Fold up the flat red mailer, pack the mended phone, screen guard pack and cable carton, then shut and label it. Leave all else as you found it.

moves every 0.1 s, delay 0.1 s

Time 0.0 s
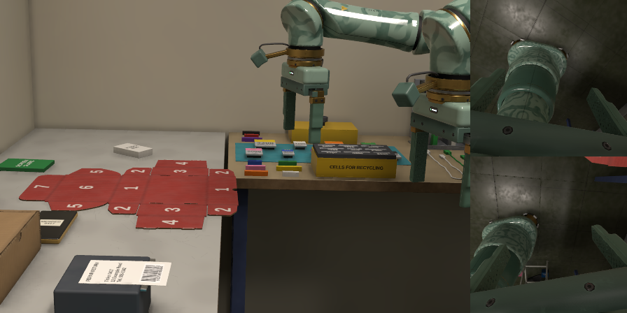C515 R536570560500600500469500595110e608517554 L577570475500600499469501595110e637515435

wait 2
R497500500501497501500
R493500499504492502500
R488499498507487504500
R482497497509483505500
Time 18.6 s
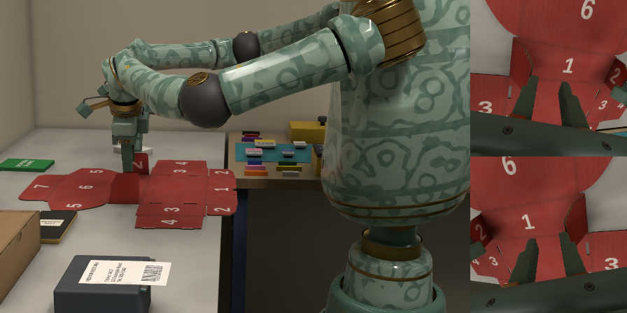C515 R448597635501596471497529596029e511543683 L448596599498596529496471596029e493549527

R521490535509500500500 L523491465491500499500
R531497535508500500509 L532496465492501499510
R536500534507500499500 L537499466492501499500
R537500531507500499505 L539500469492500499504
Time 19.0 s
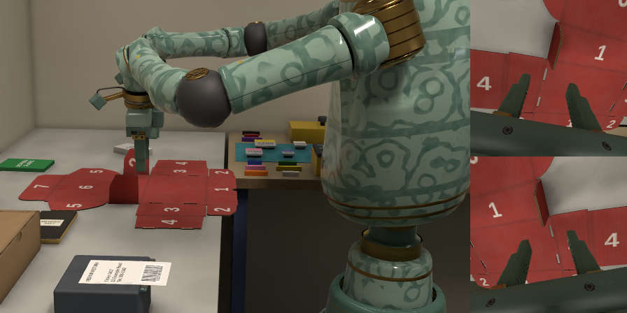C515 R458594650500599484497516599048e518537696 L459593585499599517497483599049e493546514

R540503521505499499500 L541502479494500499500
R543505511503499499503 L544504489496500499504
R546507504502500500500 L547506496497500499500
R548508500502500500504 L548508501498500499503
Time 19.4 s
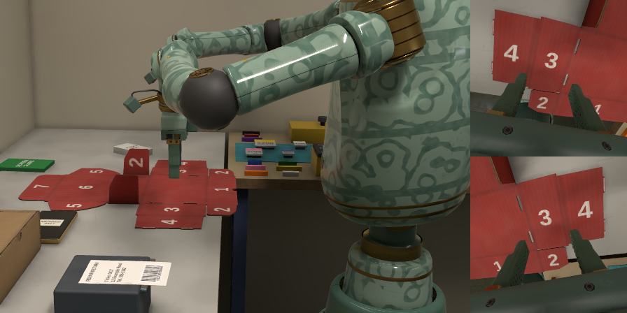C515 R475595659500600490496510599056e530535708 L477594578499600509496490599057e495544503

R549508498502500499500 L549508504498500499500e502507502
R545508497 L546507504
R528505497 L529504502
hold
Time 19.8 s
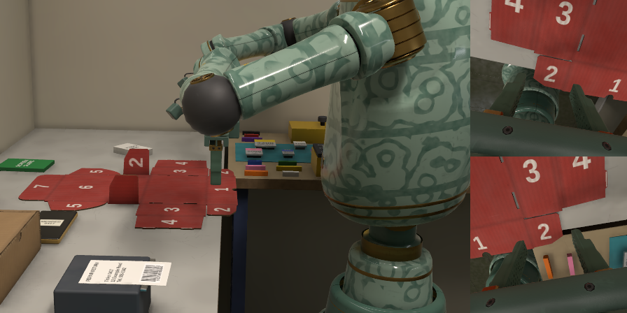C515 R495598659500600493496507600060e542535716 L497598580499600507496493600060e496546503

hold
R500500500
R501502500 L501502500
R500517500 L500516500
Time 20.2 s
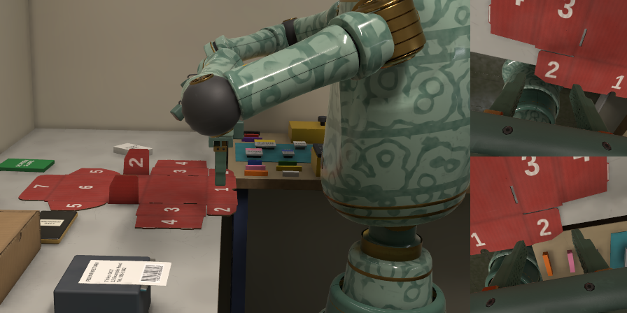C515 R495598658500600493496507600060e543535716 L497598580500600507496493600060e496547503

R500532500 L499532500
R500535500 L499535501
R500530499 L500530502500501501500
R501522497 L501522503
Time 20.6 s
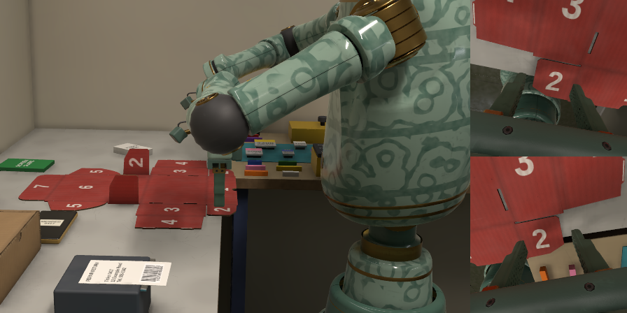C515 R495611658501600493496507600060e543540715 L497610580500600507496493600060e500554504

R501514496 L501514504
R500506494 L500506505
R500503492500500500500 L500501507
R500502490 L499501508
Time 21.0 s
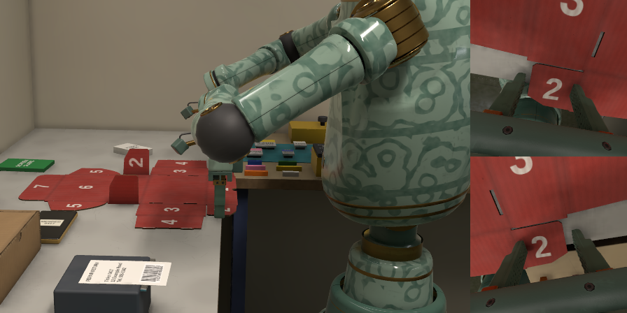C515 R495616657500600494497506600062e542543713 L497615582499600506497494600060e501558506

R500501490 L499499507
R500496492 L499494505
R500489494 L500488503e499497501
R501481492494500500500 L501481506504500500500
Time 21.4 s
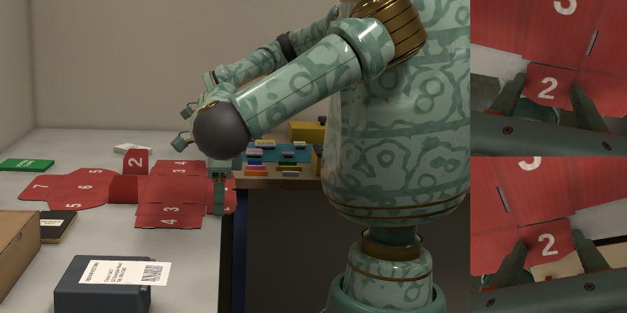C515 R495615655500600495497505600062e540544712 L497614583500600506497494600061e500557508

R501477489491500500500 L501477510508500500500
R501475484487499500500 L501475514512500500500
R501476479484500500500 L500475519516500500500
R501479473482500500500 L500479525518500500500
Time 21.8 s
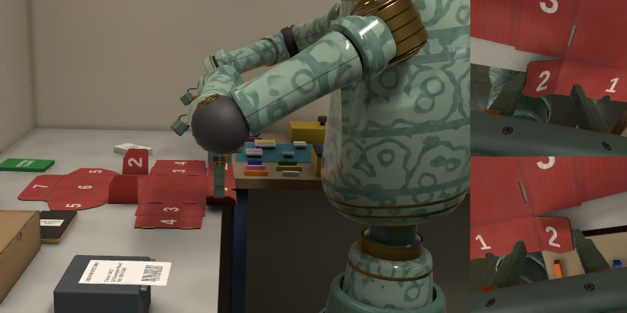C515 R495605652500599483497517598062e542540714 L497604587499599517497483598061e500555506

R501485467482500499492 L500485530517500500493
R501497463486499499500 L500496534513500500500
R501509463490499499473 L500507535509500499479
R501522471 L500520528505500499500
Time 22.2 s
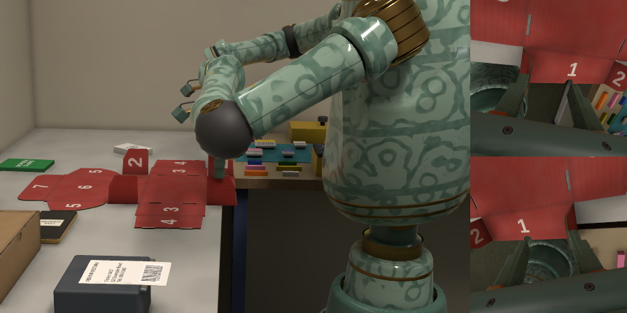C515 R496598639501594465496535593038e542539715 L496598599498593536497464593039e501557507

R501523480497501500492 L501523520502500500492
R502522486500500501500 L502522513500500500500
R502521490503500501500 L501521509498500500500
R500516494504500500500 L500517505497500500500
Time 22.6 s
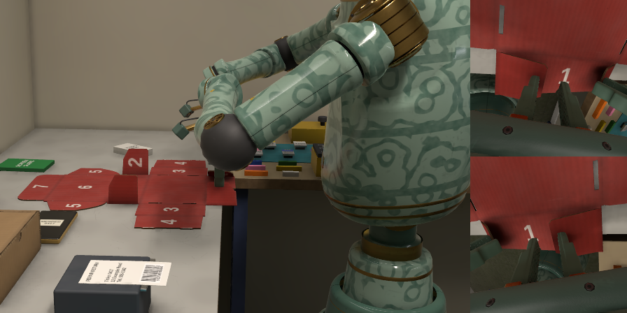C515 R496609631501593463497537593026e538547710 L496608607499593537497463593026e503563515

R500511498 L500511503497500500500
R500505499501500500500 L501505501
R500501501 L501499499
R500485504 L501483496500500500500e496495497
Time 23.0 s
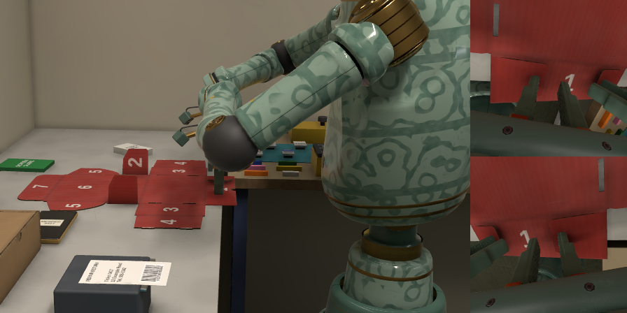C515 R496612630501594466497534594025e536549707 L496612609499594534497466594026e503565518

R500468510501500500500 L500466491499500500500
R501460517504500501500 L501460483496500500500
R500464522506499501505 L501464477493501500504
R495474521507492502500 L501474479493508502500
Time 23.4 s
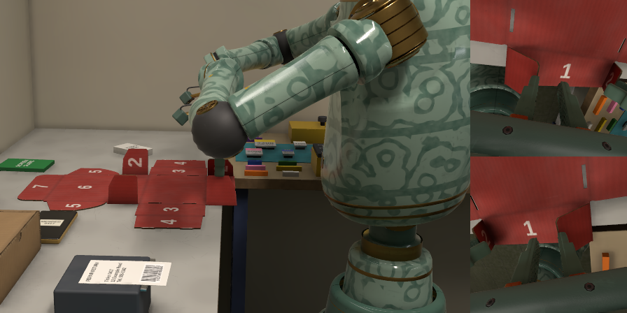C515 R496599635500595470496530595026e537543711 L496598603499595530497470595026e499559516

R489485519506484503512 L502485484493516503510
R485493513504477505500 L502493492493523505500
R482496507502472506519 L502496500495528506507
R480498503502470507500 L503498503496531506500e498499512
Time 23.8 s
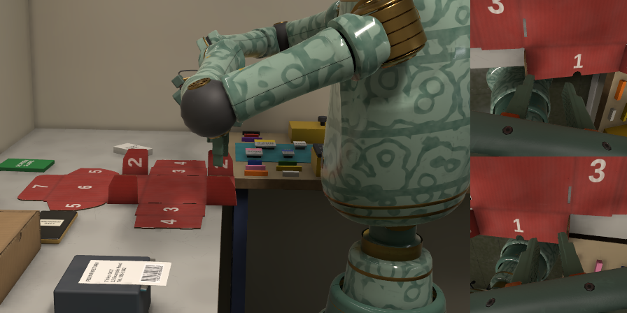C515 R491593642501597477469523592026e536537712 L497593598500598521525480595045e495550514

R480500502502470507521 L504499502496531506507
R481501500501470507500 L508500505496530505500
R481502498501470507506 L512501508495530504506e499501519
R482504497502470507500 L520504512495531503500
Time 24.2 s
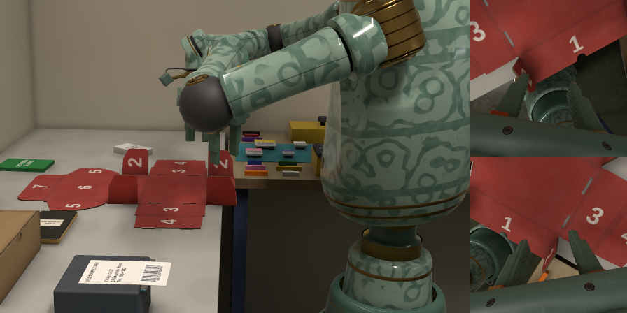C515 R482593642502598479429516569058e531539708 L500592600500599514566489574058e494549520

R482505494503470506506 L526507516496531502506
R481507492503469506500 L529507518496530502500
R481508491502469506506 L530507518495530502506e505505534
R482508490502470506500 L530508518495531502500e508506535
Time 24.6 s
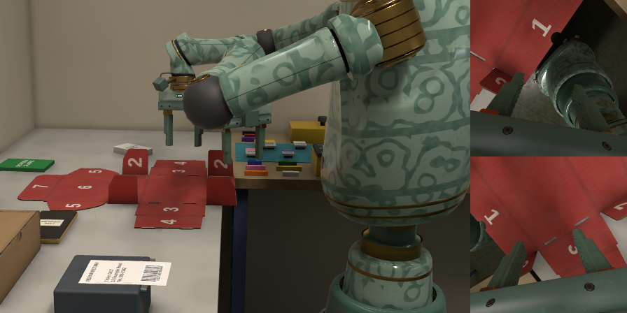C515 R473596639502599483404507529070e524542701 L511595607502600506593496536070e494550532

R483507491503472506500 L529507517496529501500e509505532
R490504494502483504500 L518504510497517500500e506503520
L506501503499505500500
R500500500500499500500
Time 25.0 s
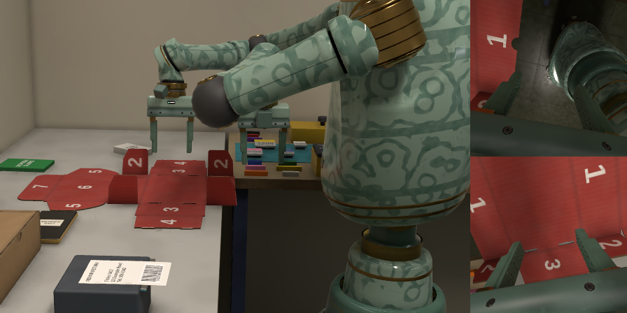C515 R468599636501599486400500497070e519545694 L520598613502600500600498503070e497552545

R500499500500500500500
R500502500 L500502500
R500516500 L500517501
R500531500500499500500 L499531501
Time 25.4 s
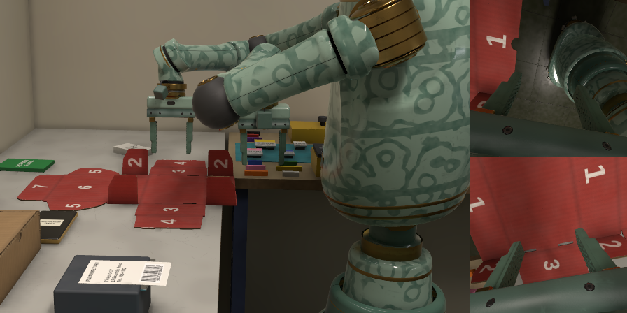C515 R467600636501599486400500497070e519546694 L520599613502600500600498504070e497553545

R499535500 L499534501
R500531500 L499531500e515524495
R501524500 L499523499
R501517499 L497514499
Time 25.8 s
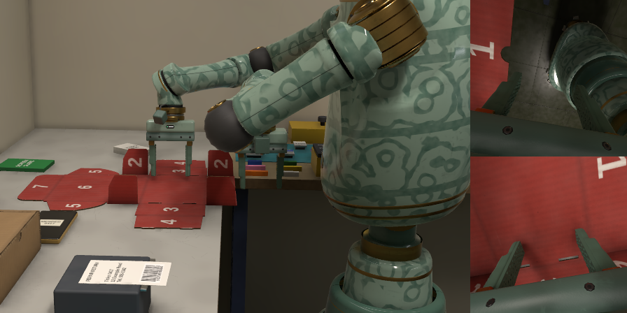C515 R467615636501599486400501496070e521553691 L519614614502600500600498504070e503563543

R501511499 L495506500
L492502501
L490500501
L491499500
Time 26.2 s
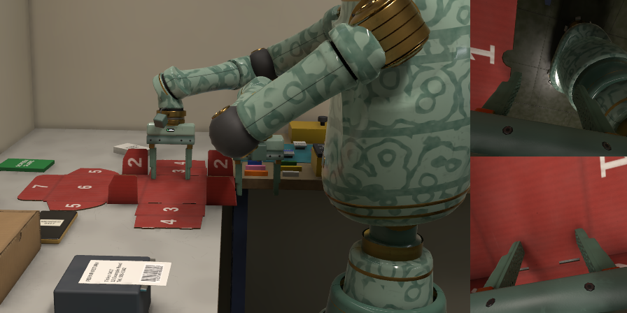C515 R467615636500599486400500496069e521554690 L517616614502600500600498504070e505565542

L494499500
L494498500
L495492500500499502500
L494486500500500503500
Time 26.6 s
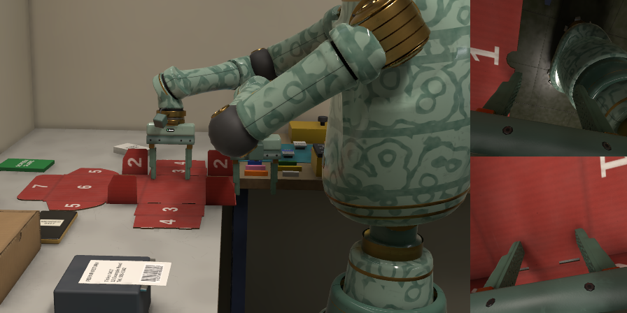C515 R467615636500599487400500496069e521554690 L516616613502600500600498504069e504565542

L491482500
L490479501
L492476501
L495476501
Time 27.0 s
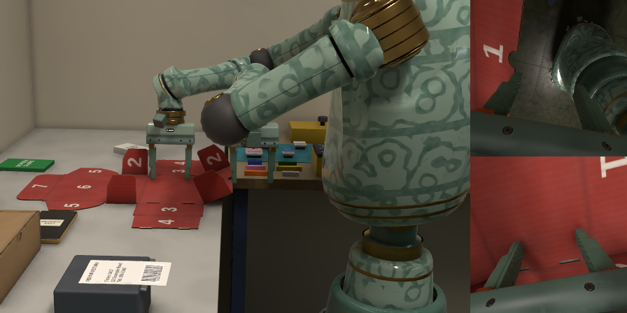C515 R467615636500599487400500497069e521554690 L514608613501600500600499504070e501560542

L498483501e495490502
L497493500500500501508
L486506500500500502500
L473517500500500504514
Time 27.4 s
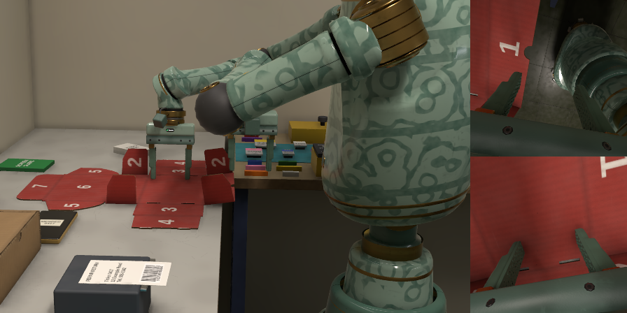C515 R467615636500599486400500497069e521554690 L512602613499600500600501504070e498555543

L465523500500500504500
L463524499500500505500
L473520499500500504500
L485513500500500503500e506510498
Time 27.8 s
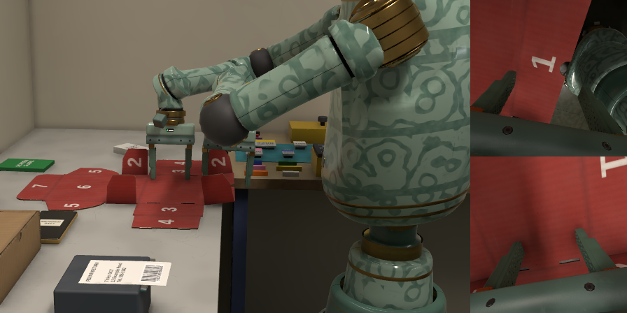C515 R467615636500599487400500497069e521554690 L498612613493600499600507504084e501560541

L489505500500500505500
L489499500500500507500
L491491500500500511497
L495484500500500514490
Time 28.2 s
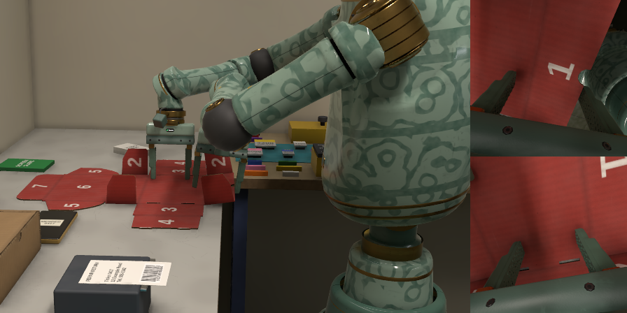C515 R467615636500599486400500497069e521554690 L494613612485599499599515504085e502562541

L495481500500499514500
L494483500500499511483
L492486500500500504500
L489490500500500497479
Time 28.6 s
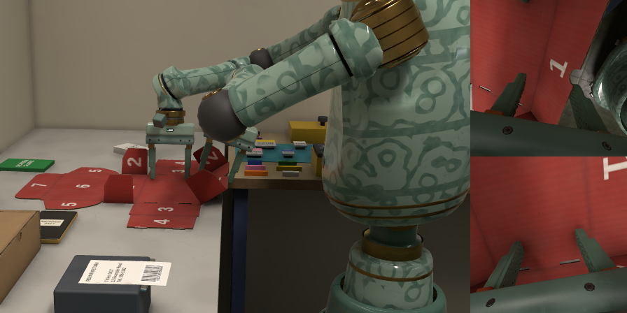C515 R467615636500599486400500497069e521554690 L493606612468595499595532503058e500558542

L488493500500500491500
L489498500500499486480
L492501500500499484500
L496502499501500485481
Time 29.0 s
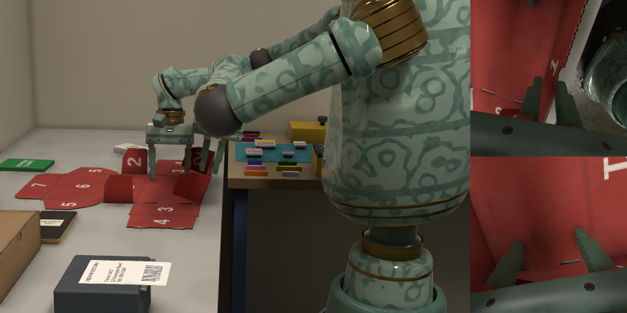C515 R467615636500599486400500497069e521554690 L489603613484599499599516504019e498556541

L498502499501500488500
L500502499500499491500
L502503500500499494500
R502509500500500500504
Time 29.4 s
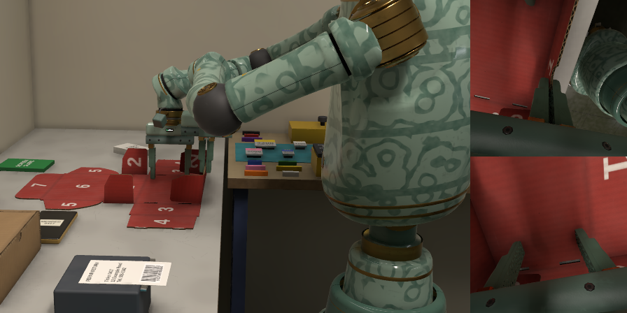C515 R467615636500599486400500496069e521554690 L488603613497600500600503502003e498555541

R498500500501500501500 L503503499500498497500
R491490501503500504514
R474485502508500509500 L502503499
R460487503511500512500
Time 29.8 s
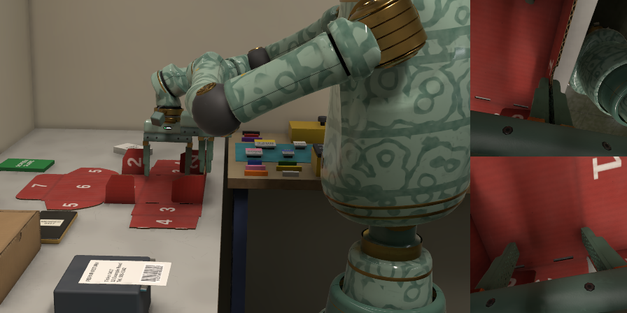C515 R463613637496599490400496496084e520553690 L488603613498600500600502503003e498555541

R456494505508501509500
R460498510 L502504499
R474499519 L502509499
R489499525 L502514499
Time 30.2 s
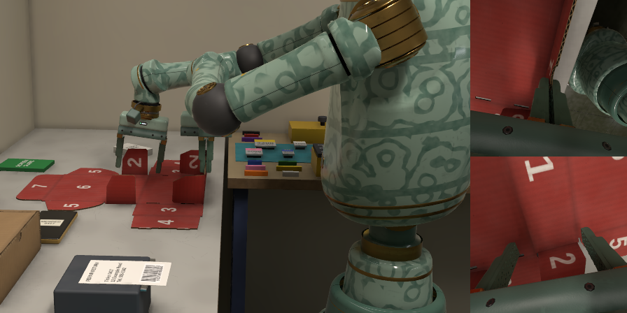C515 R446611640487599499401487496084e513550681 L488603612499600500600501503002e498555541

R496499519 L502515499
hold
hold
R499501500
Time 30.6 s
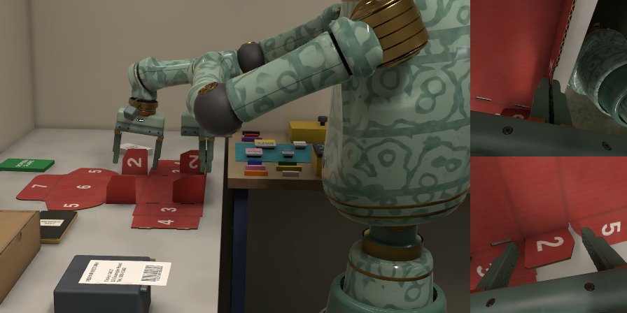C515 R445610646486599499401486496084e514549683 L488603612498600500600502503002e498555541

hold
hold
hold
R498501501
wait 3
R505501500500501500496
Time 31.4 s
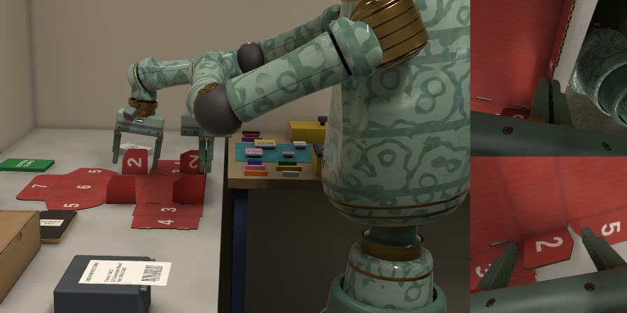C515 R444610646486599499401486496084e514550683 L488603612498600500600502503002e498555541

R510500500500501501492
R508500501500501506500
R504500501500501512496
R504500501500500518500
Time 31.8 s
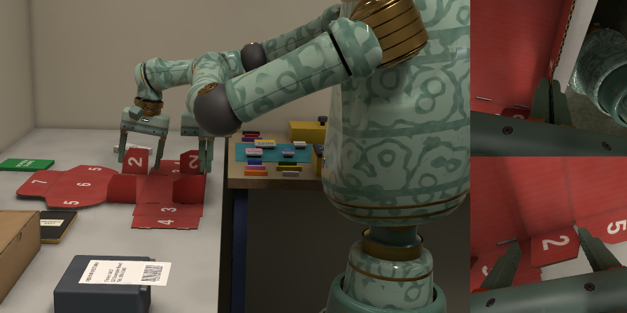C515 R447610646481598500402481498077e517550687 L488603612498600500600502503002e498555541

R507499500500500520500
R510497500499500518500
R513495499499499513504
R518491500500499496500
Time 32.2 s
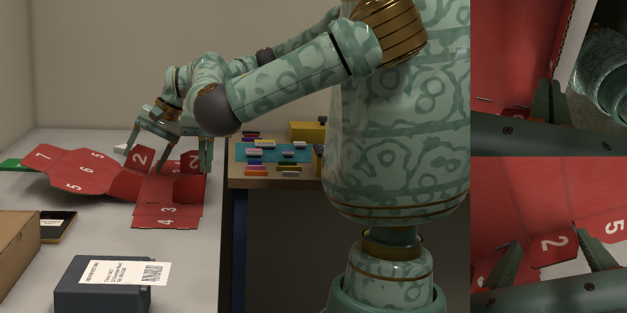C515 R449608646454589500411454498074e526554696 L488603612498600501600502503002e498555541

R522487500500500478500
R523488499500500468500
R522489499500500467492
R520492500500500474500
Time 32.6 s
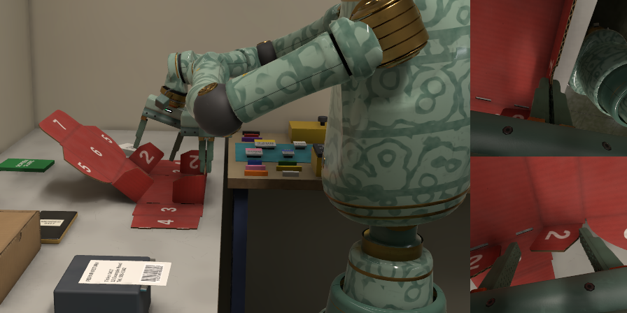C515 R457602646473596500404473498079e523548697 L488603612498600501600502503002e498555541

R518497500500500483488
R515502501500500490500
R513506501
R513508501
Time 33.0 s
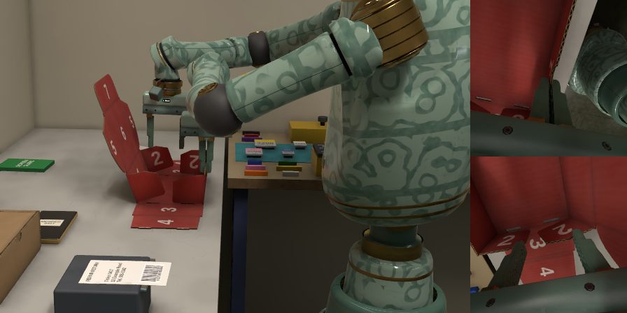C515 R464598646498600500400498498062e519543694 L488603612498600501600502503002e498555541

R512509501
R509510499
R506510497500500498497 L501514499499499498518
R506510497 L499509498499500498500
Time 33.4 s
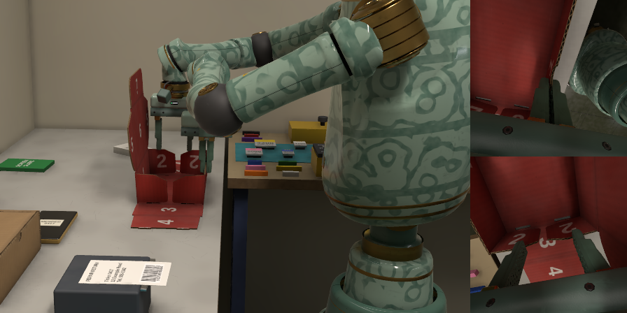C515 R468600646498600500400498498061e521544696 L488603612498600501600502503002e498555541

R505510499 L497501497
L498492498
L500493498
L499481494500493499500e494491493
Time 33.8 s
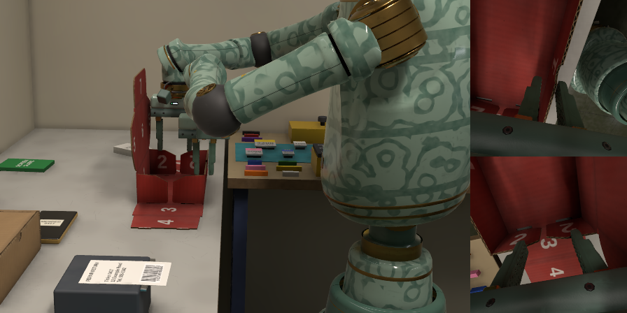C515 R469600645499600500400499498059e520544696 L487604611499600500600501503020e498555540

L498468485500484500489
L497475469500476500500
L496488455500471500490
L495495449499469499500
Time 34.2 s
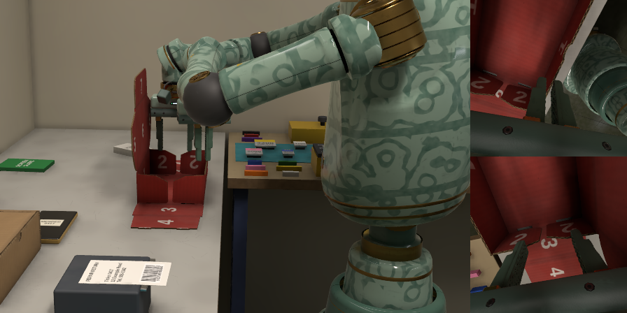C515 R469600645500600500400500498059e520544696 L487594604499600500597501524009e494549532

L494496449499468499500e500490450
L491497452500467499500e504492453
L489497455500468499500e506491457
L487496457499468499500e507489461
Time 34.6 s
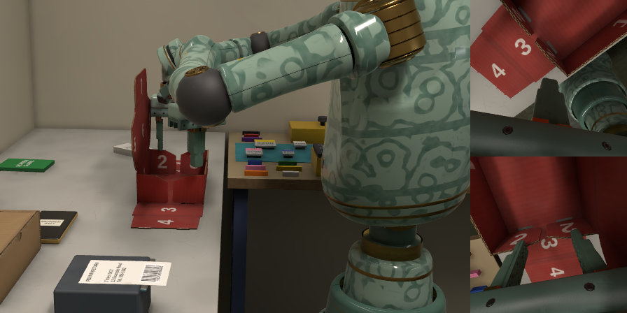C515 R469600645500600500400500498059e520544696 L484593582499600501575500566000e494544511

L486497458499468499500e509489463
L485501459499469500500e512492465
L484505459499469500500e514496468
L481514461500470500500
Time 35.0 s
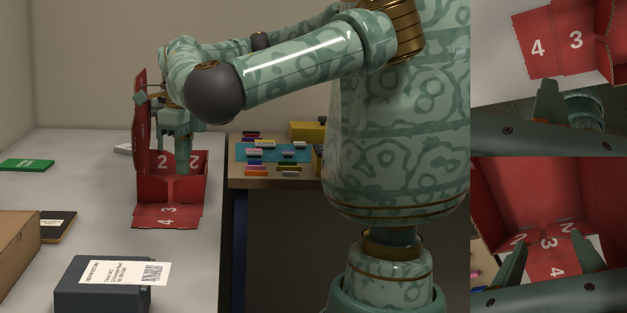C515 R469600645500600500400500498059e520544696 L479592564500600500535500594000e498540494

L480521464500473500500
L487515478499483500500
L496505493
L500500500
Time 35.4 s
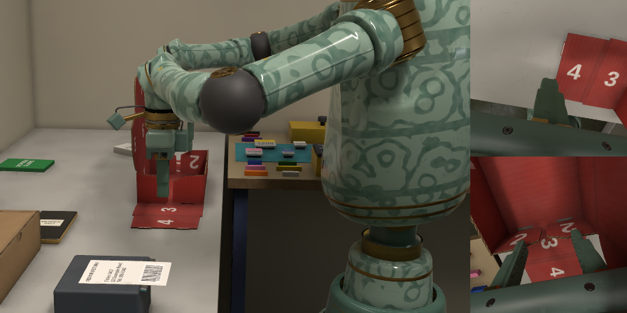C515 R469600645500600501400500498059e520544696 L472598549500600500498500600000e504542485

hold
L500503501
L500517502
L501531502
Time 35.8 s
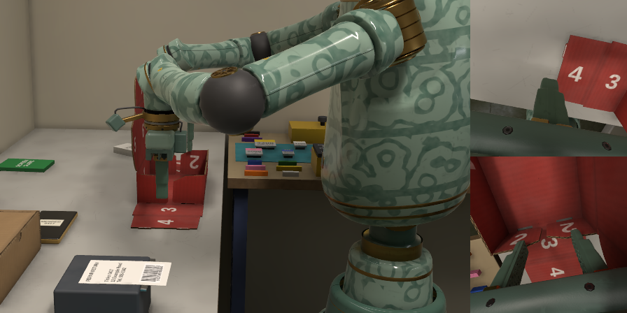C515 R469600645500600500400500498059e520544696 L472599549500600500498500600000e504542485

L501535501
L500531501
L500523502
L501514504
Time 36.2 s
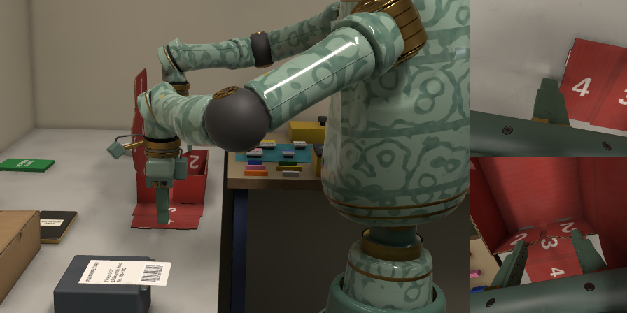C515 R469600645500600500400500498059e520544696 L472612549500600499498501600000e506549487

L501507508
L500502511
L500502511
L499501508
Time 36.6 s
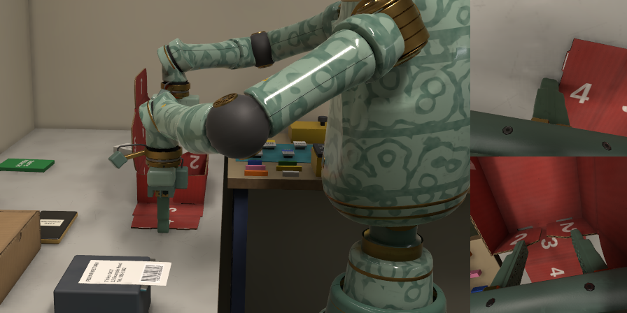C515 R469600645500600501400500498059e520544696 L472616551500600499498501600000e506551489

hold
L500498506502500500500
L500489507505500500500
L500478508508501500500
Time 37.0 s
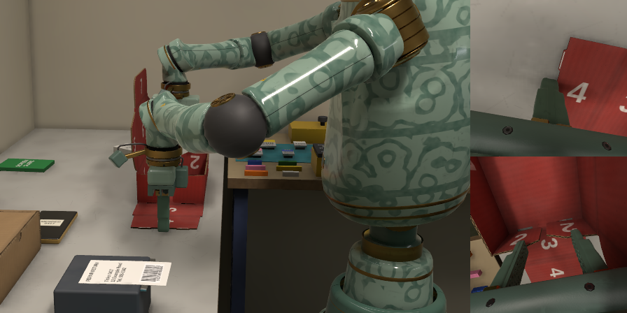C515 R469600645500600500400500498059e520544696 L472616552500600499498501600000e505551490

L500470511513500500500
L500467515517500500500
L500467520519500500500
L499470524519500500526
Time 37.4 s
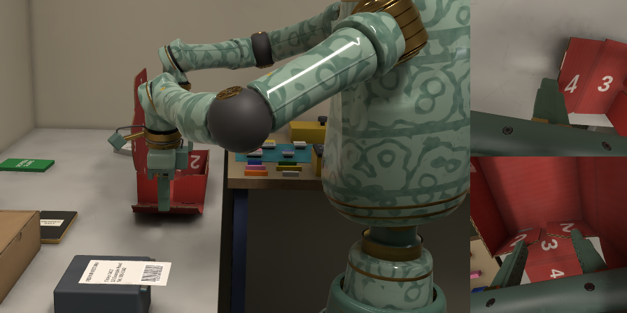C515 R469600645499600500400499498059e521544696 L472604556499599516498484599000e507548484

L499477526518500500500
L499484525517500500538
L500490523514500500500
L500495523511500500529
